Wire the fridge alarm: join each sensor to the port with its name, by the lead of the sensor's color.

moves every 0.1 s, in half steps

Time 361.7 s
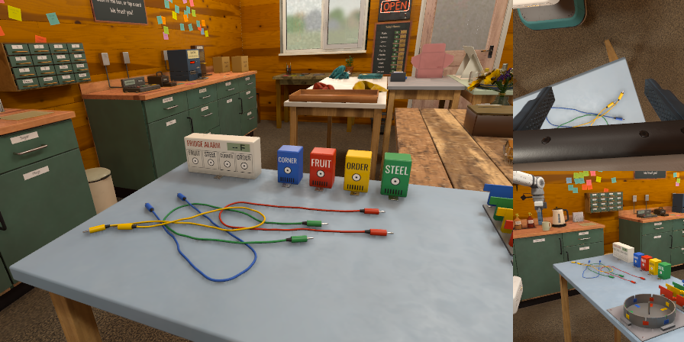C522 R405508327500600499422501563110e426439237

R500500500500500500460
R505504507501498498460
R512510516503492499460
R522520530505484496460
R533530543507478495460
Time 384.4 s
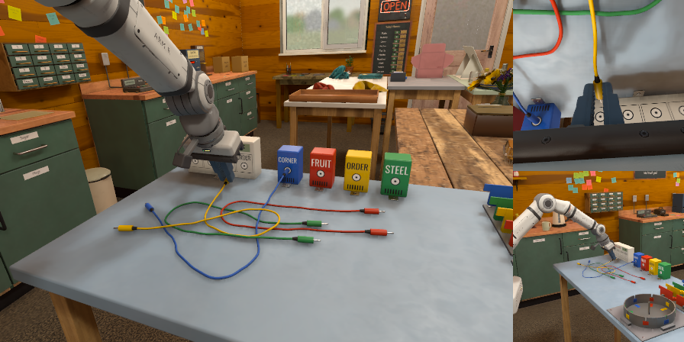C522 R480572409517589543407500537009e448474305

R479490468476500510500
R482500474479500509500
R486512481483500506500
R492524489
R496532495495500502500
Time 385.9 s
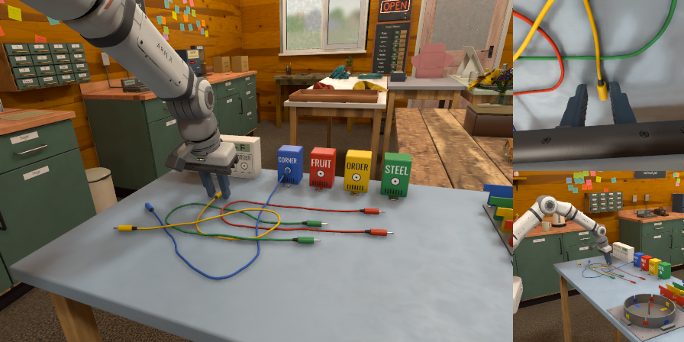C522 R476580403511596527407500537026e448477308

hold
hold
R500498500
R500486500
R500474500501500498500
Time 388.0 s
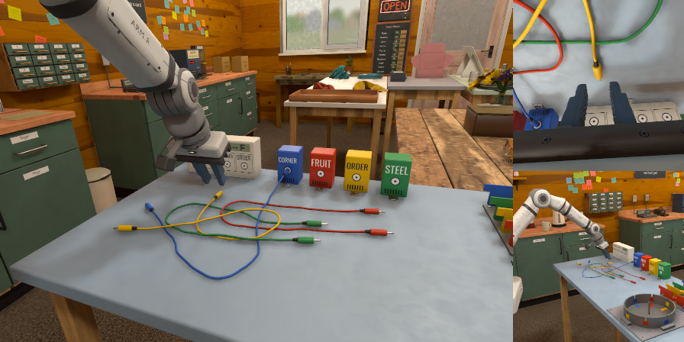C522 R475572403516589543406500534026e446469301

R501528503489492503500
R499528502492494502500
R500526500
R500524500
R500514500
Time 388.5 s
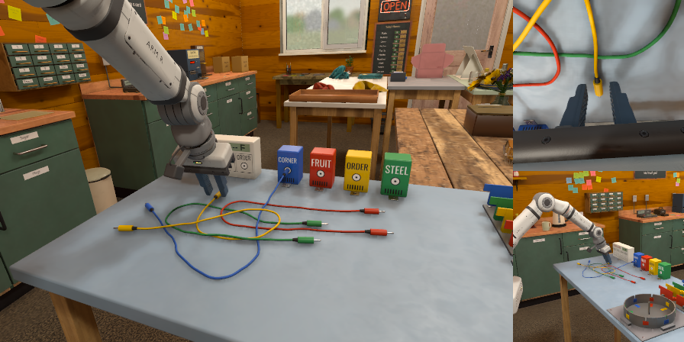C522 R475578403512592538405500531026e447473305

hold
hold
R500500500500500500474
hold
hold
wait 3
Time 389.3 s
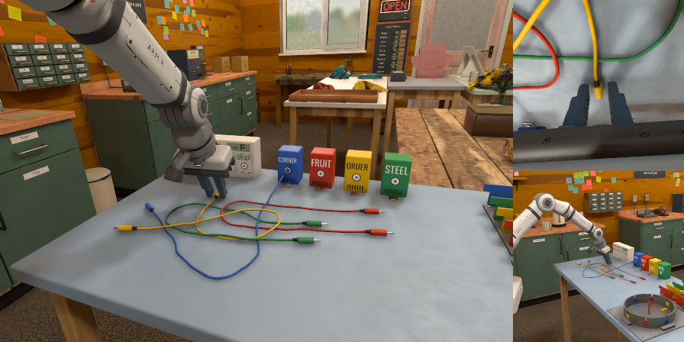C522 R475580403512592538405500531018e447474306

hold
hold
hold
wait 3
R499484497
R501466498
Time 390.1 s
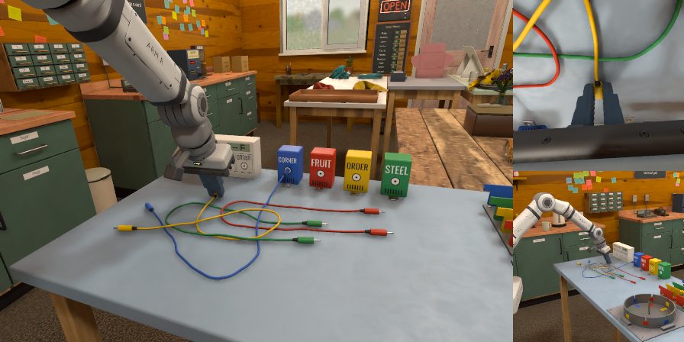C522 R475578403512592538405500531010e447473305

R502446501503500499500
R505440503
R510450506505500498500
R518468512511500497500
R524494527512502495500
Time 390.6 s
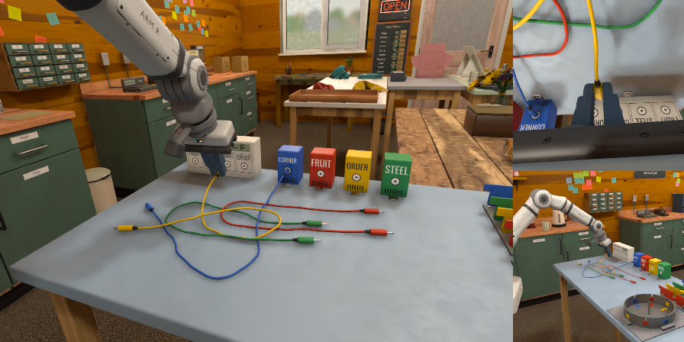C522 R478567405514589543405500531010e447469301

R529510539511504497500
R532524554506508497500
R532526561505510498500
R525524555503508499500
R518516537
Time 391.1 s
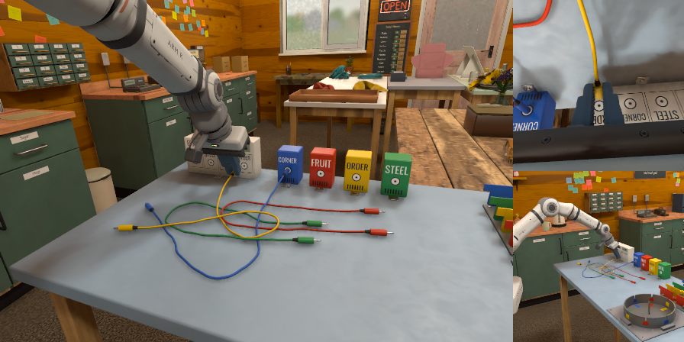C522 R485573419518587546407500537010e450480310

R510506519501502498500
hold
R500498500500502500500
R498498499
hold
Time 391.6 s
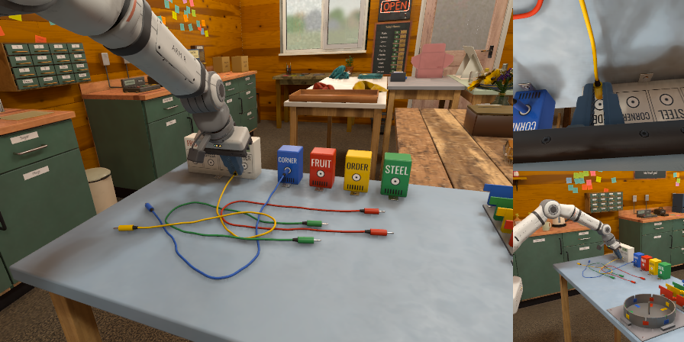C522 R485573420519587546407500538010e451482312

R500500500
R504498505
R508498511
R507500516
R507500513
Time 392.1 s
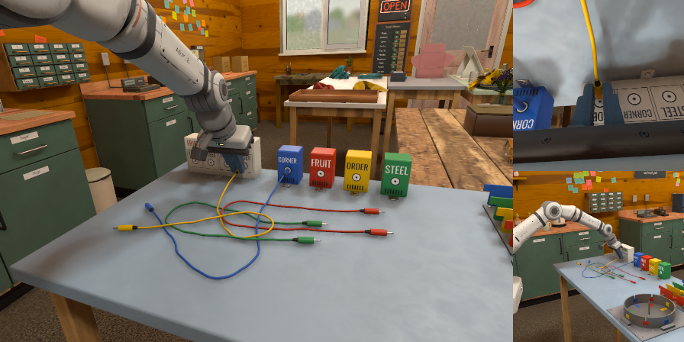C522 R487573423519587546407500538010e451484313

R507500513
R506498515
R506500517
R506500517503500499500
R507500520505500498500
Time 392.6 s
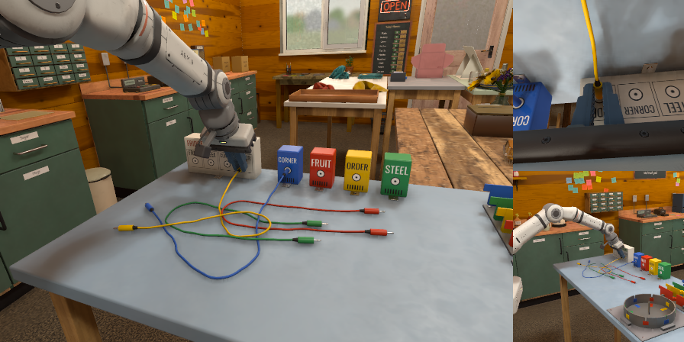C522 R488573425519587546407500538010e452488315

R510500524
R511498526505500498500
R514498533509500496500
R513498535
hold
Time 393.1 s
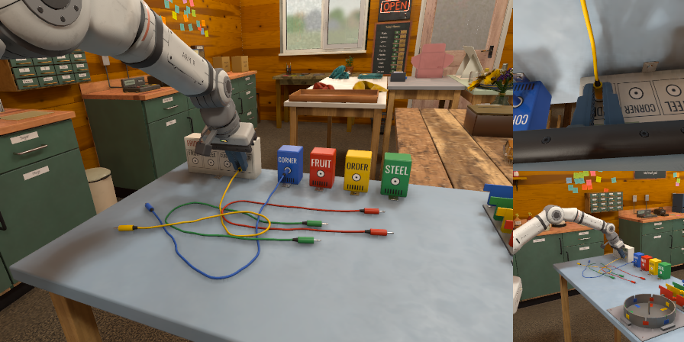C522 R488573426518588544407500538010e452490316

hold
R506500517505500498500
R500500500503500499500
R499500497500500500500
R499500497500500500500
hold
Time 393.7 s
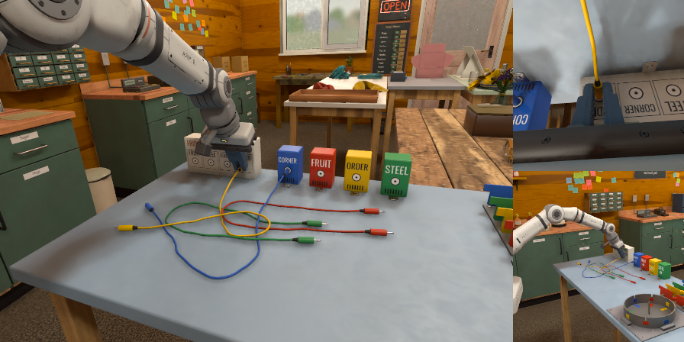C522 R488573426518588544407500538010e452489315

hold
R501498503501500498500
R502498508503500499500
R506498515505500498500
R507500520
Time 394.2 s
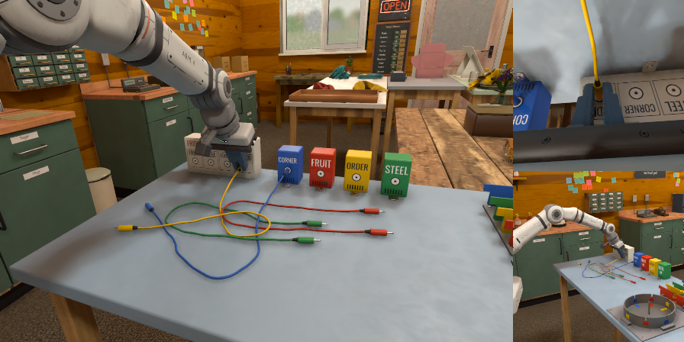C522 R488573426518588545407500538010e452489316

R510500524508500498500
R511500529511498497500
R513500530
hold
hold
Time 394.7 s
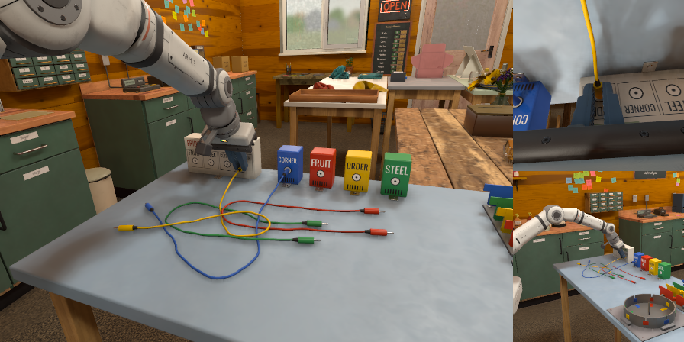C522 R488573426518588544407500538010e453490316

R506500515505500498500
R499500502500500500500
R498500499
hold
hold
R498500499500500500516
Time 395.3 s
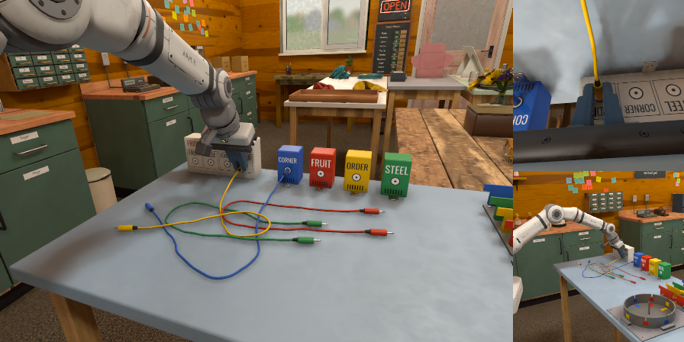C522 R488573426518588545407500538010e452489315

hold
hold
hold
hold
hold
R501496498
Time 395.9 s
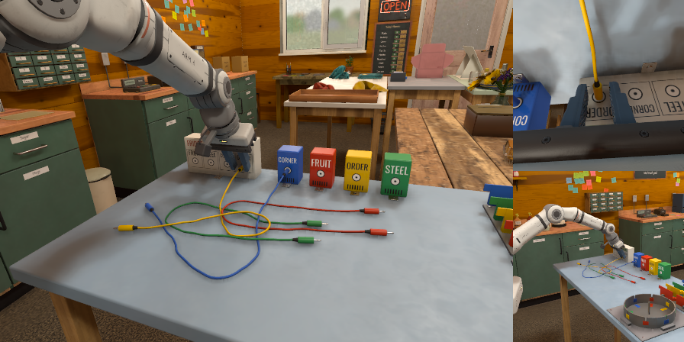C522 R488573425518588545407500538026e452489315

R497486489
R491476479
R479464468500494500500
R468462459500486500500
R456468455500478500500
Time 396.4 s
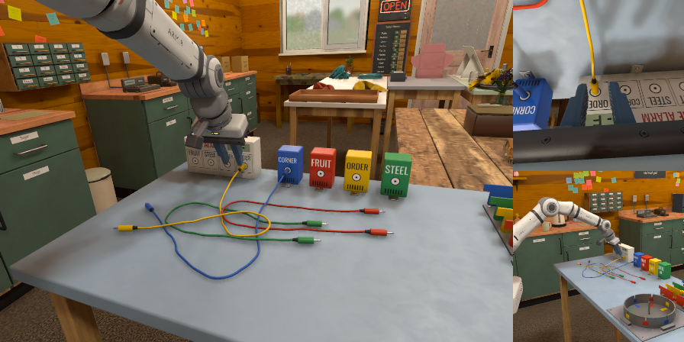C522 R483566418515588546405500532026e450480310

R446478457500470500500
R441490463500466500500
R441498467500462500500
R440502469500462500500
R440502469500462500500
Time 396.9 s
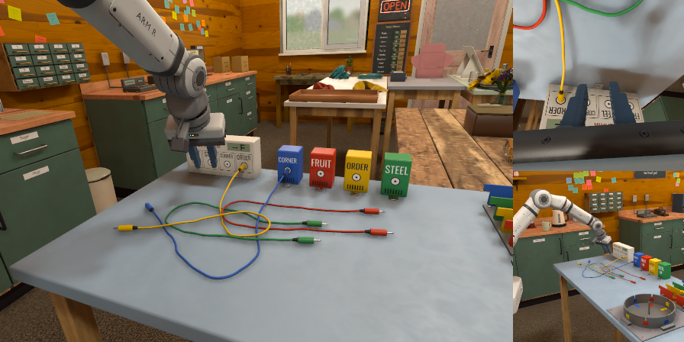C522 R468564409501587549400500501026e446469301

R439500466500460500500
R441500467500460500500
R441504467500460500500
R441506467502462501500
R441508467502462501500
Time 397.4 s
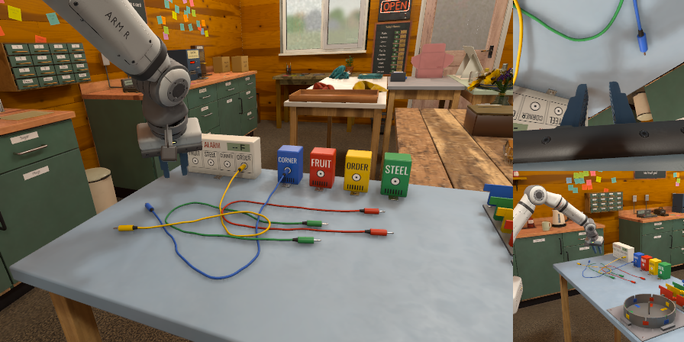C522 R453565400484587547406500467026e443464296

R442510465500462500500
R446514470500464500500
R453518474500468500500
R466516479500476500500
R476512485500484500500
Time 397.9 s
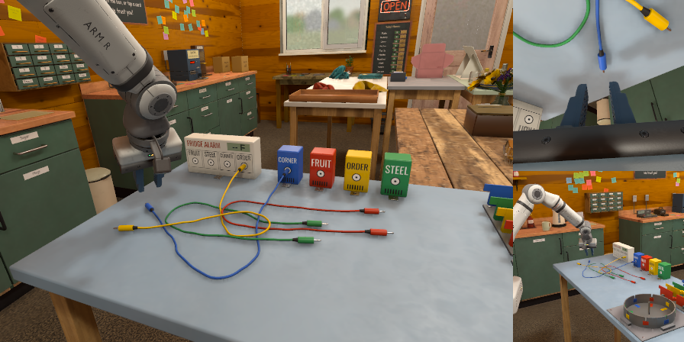C522 R441568393472587541418500443026e441462295

R489504491
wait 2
R500500500
R500502500
R500510500
R500522500
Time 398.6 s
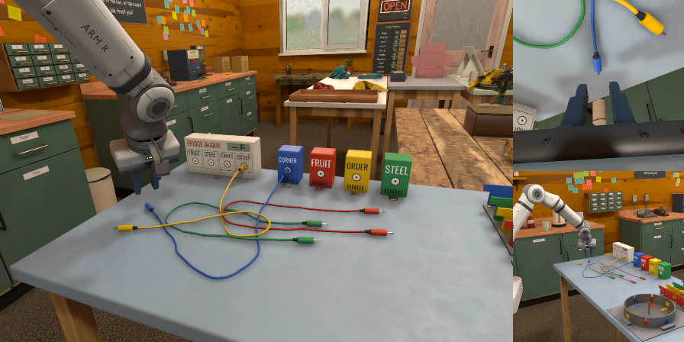C522 R440569393471587541419500442026e441462296

R500532500
R500534500
R500530500
R501526498
R500522500
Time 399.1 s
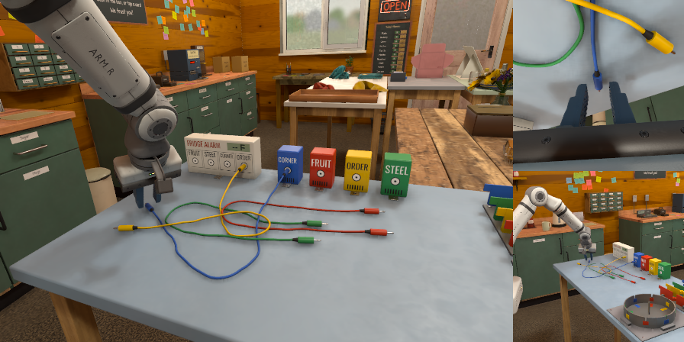C522 R440577393471587541419500442026e442466299

R500520500
hold
hold
hold
R500500500500498500474
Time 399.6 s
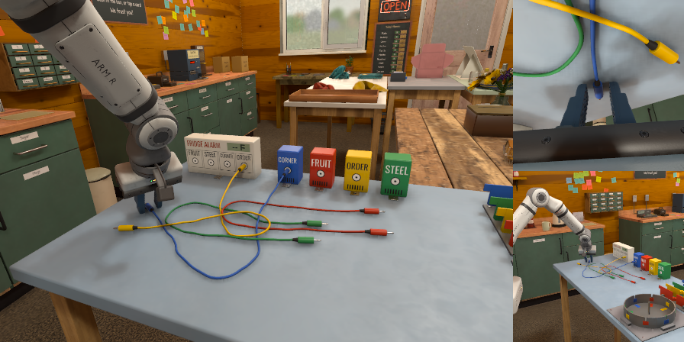C522 R440580393471587541419500442026e442467300

hold
hold
hold
hold
hold
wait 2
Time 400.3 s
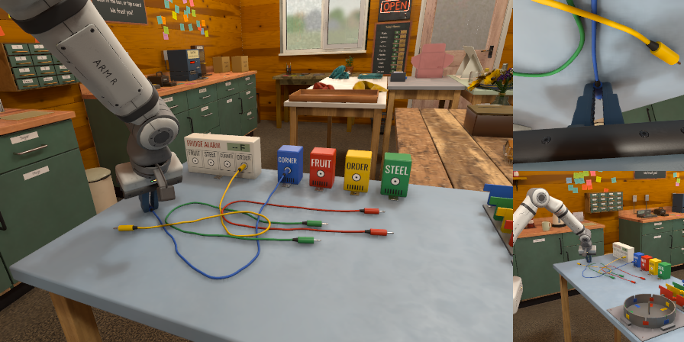C522 R440580393471587540419500441009e442467300

R500484500
R500466500500502500500
R505448503500506500500
R514444508500512500500
R524452515500522500500
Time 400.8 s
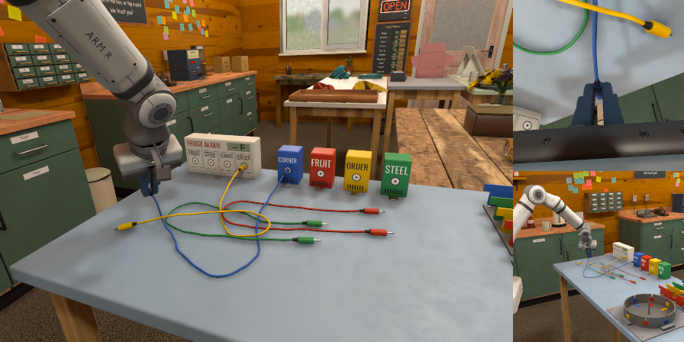C522 R442570394473587542416500446009e441463297

R531466522500530500500
R537482525500534500500
R542492528502538501500
R544498529502540501500
R544498529500540500500
